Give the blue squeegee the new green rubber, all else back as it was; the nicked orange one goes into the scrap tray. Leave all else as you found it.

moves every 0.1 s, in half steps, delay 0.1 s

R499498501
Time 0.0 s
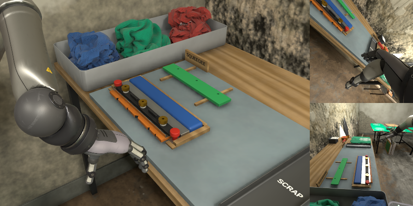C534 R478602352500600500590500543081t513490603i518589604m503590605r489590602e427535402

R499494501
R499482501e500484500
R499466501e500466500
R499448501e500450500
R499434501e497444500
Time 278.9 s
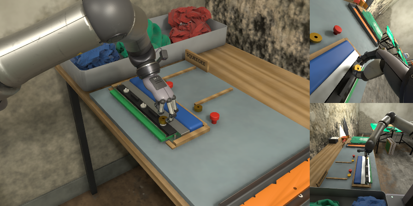C534 R504621422500600500561501421027t513520604i520559605m505560605r491536548e479537378

R566496555499410499500t500499500r500499505e503504489
R572498558500404497500e504508484
R573498559500402497500r500500502e505512483
R571498559501404499500e507516481
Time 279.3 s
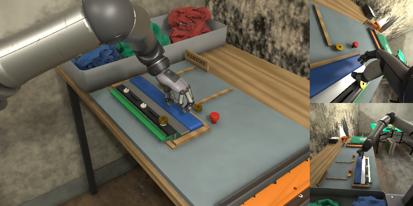C534 R515620430499600500590501457035t513515604i520563605m505564605r491534554e479537377

R568498556501410499500e508520486
R558508547501422499500e510524490
R545518537501438499500e510526496
R526524525501460499500e509524503
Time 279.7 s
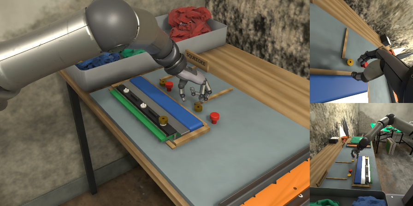C534 R526620439500600500600500506035t513516604i520563605m505564605r491534555e480540375

R512524514e507520504
R503518506
hold
hold
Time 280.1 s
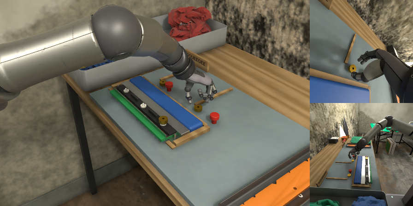C534 R529624442500600500597500523035t513516604i520563605m505564605r491534555e482544375

hold
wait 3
R497506500
R497514500
R497524500
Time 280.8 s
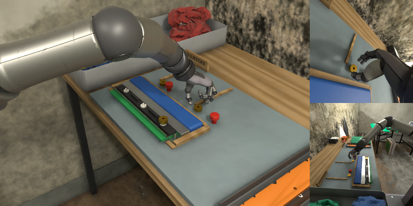C534 R530625442500600500597500523035t513516604i520563605m505564605r491534555e482544375

R497530500t500503500i500497500m500496500
R499526501t500504500i500496500
R499518501m500496500
Rt499503500i500496500m500496500
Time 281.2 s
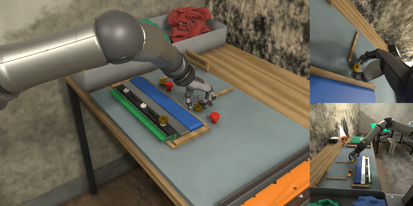C534 R530630442500600500597500523031t513518604i520560605m505561605r491534555e482546376

Rt499503500m500496500
Ri500497500m500496500
Rt500503500i500497500m500496500
Rt500503500i500497500m500496500
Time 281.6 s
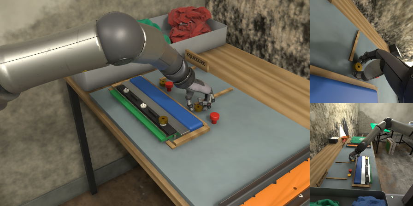C534 R530631442500600500597500523023t512521604i520557605m505556605r491534555e482547377

Rt500499500i500497500m500501500
Rt500503499i499500500m500499499
Rt501509498i499498499m500497498r500500498
R497490500t501513497i499497499m500494498
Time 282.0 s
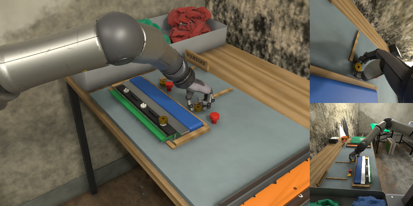C534 R530631442500600500597500523023t512520604i520555605m505556605r491534555e482547377

R497482500t501509498m500496499r500500497
R499468501i499496499m499495499
R497460503t501508498i499495499r500500498
R497464503r500500498
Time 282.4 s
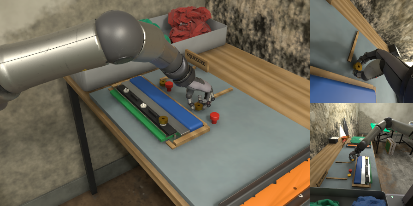C534 R530629442500600500597500523020t513523604i520556605m505555605r491534552e482546376

Rt500509498m500495498r500500498
Rt500510498i500495499r500500498
R497496500r500501498
Rr500501498
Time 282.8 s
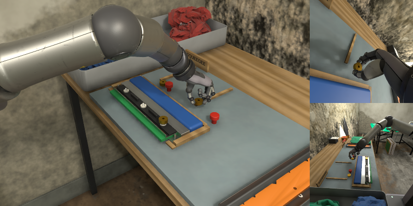C534 R530625442500600500597500523020t513522604i520555605m505554605r491534550e482544376

hold
R496490502
R493476502499498499500r500501499
R479466502499490499500
R453464500499476501500
